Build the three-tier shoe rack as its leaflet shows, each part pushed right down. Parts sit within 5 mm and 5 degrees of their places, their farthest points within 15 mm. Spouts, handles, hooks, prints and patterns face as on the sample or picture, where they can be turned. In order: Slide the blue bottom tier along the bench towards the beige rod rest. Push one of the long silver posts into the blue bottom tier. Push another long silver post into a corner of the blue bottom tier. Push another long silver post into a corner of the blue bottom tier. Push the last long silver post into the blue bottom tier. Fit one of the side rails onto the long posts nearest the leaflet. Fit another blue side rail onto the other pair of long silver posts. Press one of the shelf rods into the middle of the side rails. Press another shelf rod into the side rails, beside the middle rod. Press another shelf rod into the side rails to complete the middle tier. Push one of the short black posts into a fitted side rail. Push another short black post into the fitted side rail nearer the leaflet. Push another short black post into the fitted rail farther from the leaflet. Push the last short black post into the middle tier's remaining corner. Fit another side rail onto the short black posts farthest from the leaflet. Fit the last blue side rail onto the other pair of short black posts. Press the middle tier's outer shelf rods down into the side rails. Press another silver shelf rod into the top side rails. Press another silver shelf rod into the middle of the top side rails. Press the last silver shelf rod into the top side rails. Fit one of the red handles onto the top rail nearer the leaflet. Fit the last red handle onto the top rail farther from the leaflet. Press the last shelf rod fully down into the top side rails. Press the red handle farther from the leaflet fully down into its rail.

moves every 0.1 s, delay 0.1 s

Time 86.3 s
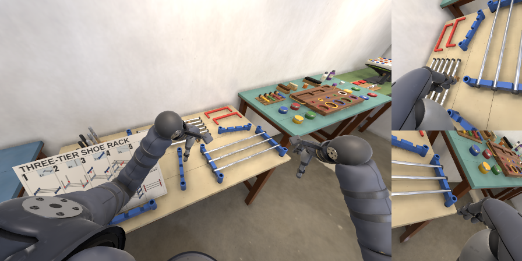C543 R601615327500600500541500591096t515488623i521606624m504606625r487607622l472604602e607611240 L499608341500600500459500409096t515512623i521394624m504394625r487393622l472396602e439620303 E524543

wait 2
Ri501500500r500489501l500498501
Ri502500500m501500500r500458494l502476507
Ri502500500m502500500r502437467l506446496
Rm502500500r503450448l507440468
Rl505463455
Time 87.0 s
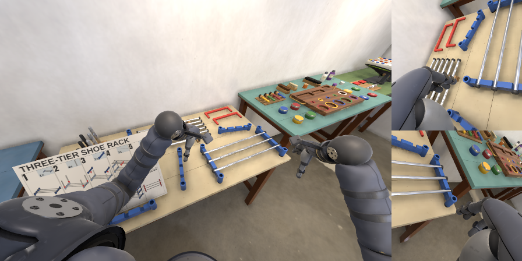C543 R601615327500600500541500591096t515488623i523605624m505606625r488561613l474576609e607611240 L499608341500600500459500409096t515512623i521394624m504394625r487393622l472396602e439620303 E524543

Rl501489465
Rl500500486
Rt500501500i500498501m500499500r500501495l500501494
R496503506500497500500t500509501i500488501m500491500
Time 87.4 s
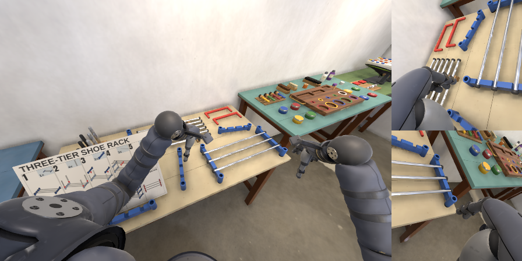C543 R601615327500600500541500591096t515488623i523606624m506606625r490539571l478538563e607611240 L499608341500600500459500409096t515512623i521394624m504394625r487393622l472396602e439620303 E524543

R489507516500492500500t500511501i500486501m500488500
R481512526500487500500t500514501i501489500m500488500
R475515534500484500500t500512500i501490500m500488500
R472517539500481500500t500513500i500489500m500488500
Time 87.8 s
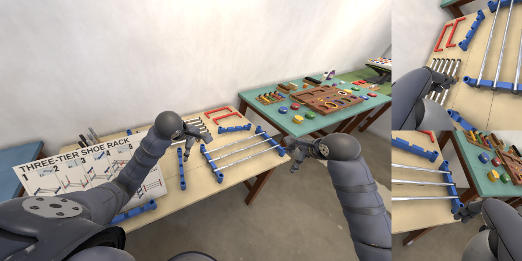C543 R595619336500600500527500596075t515502624i524591626m506593625r490540566l479539560e603611246 L499608341500600500459500409096t515512623i521394624m504394625r487393622l472396602e439620303 E524543

R471519541501480500500t500513500i500489500m500488500
R471519542501480500500t500512500i500489500m500488500
R470519543501479500500t500510500i500488500m500488500
R470519543501479500500t500509500i500488500m500488500
